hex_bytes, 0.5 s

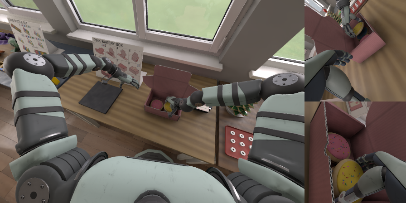R 118 602 330, -1 100 1, -38 -1 92, 81, tips 12 -11 103, 18 88 104, 3 90 105, -11 88 102. L -153 531 437, 4 100 0, -100 4 9, 81, tips 13 20 98, 17 -98 99, 3 -99 100, -10 -99 97. Base. Head 7 58. Camera 661, 0 85 53, 100 0 0

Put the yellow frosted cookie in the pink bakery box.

7FE80298A800800800191800800800800800800800800800800800800800800800800800800000800800800800800800800800800800800800800800800800800
